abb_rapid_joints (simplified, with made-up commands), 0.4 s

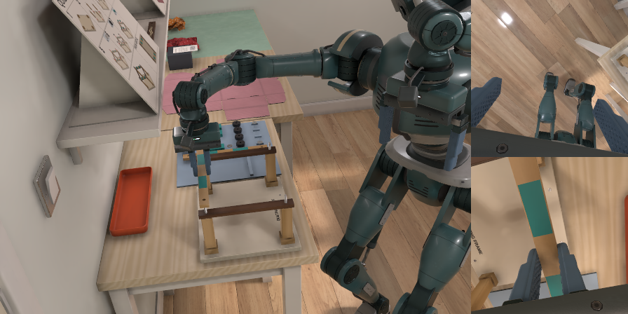R joints 92 41 -80 73 88 -102 -24, 557 -285 172, 0 0 -100, 82 -57 0, 21. L joints 145 33 -120 79 -48 103 -141, 450 214 398, 0 0 -100, 0 -100 0, 110. Torso joints 337. Base. Camera 1086 547 840, -51 -66 -55, -76 65 -8
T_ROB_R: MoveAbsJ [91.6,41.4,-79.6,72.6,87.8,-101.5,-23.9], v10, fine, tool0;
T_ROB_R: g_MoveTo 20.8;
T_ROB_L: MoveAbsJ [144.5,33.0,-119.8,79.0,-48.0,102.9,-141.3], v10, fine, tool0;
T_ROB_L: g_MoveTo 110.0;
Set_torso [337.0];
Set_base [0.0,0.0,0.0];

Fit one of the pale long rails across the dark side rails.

T_ROB_R: MoveAbsJ [90.4,42.1,-79.6,73.5,87.2,-100.1,-23.4], v30, fine, tool0;
T_ROB_R: g_MoveTo 0.0;
Set_base [0.1,-0.1,0.0];
